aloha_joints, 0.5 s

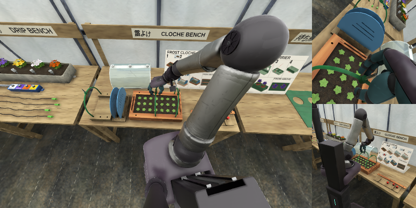R joints 37 23 30 118 40 42 -113, 433 46 191, 2 1 -100, 30 95 1, 28, tips 15 25 125, 24 68 125, 6 68 126, -10 41 63, -22 40 58. Torso joints 738. Base. Camera 8 139 787, 50 -11 -86, -21 -98 0
[0.651, 0.409, 0.530, 2.060, 0.700, 0.737, -1.975, 0.29, 0.015, 0.025, 0.125, 0.024, 0.068, 0.125, 0.006, 0.068, 0.126, -0.010, 0.041, 0.063, -0.022, 0.040, 0.058, 0.738, 0.000, 0.000, 0.000]

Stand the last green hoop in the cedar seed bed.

[0.654, 0.356, 0.531, 2.047, 0.693, 0.792, -1.934, 0.30, 0.015, 0.024, 0.125, 0.024, 0.068, 0.125, 0.006, 0.069, 0.126, -0.010, 0.040, 0.066, -0.021, 0.039, 0.059, 0.738, 0.000, 0.000, 0.000]
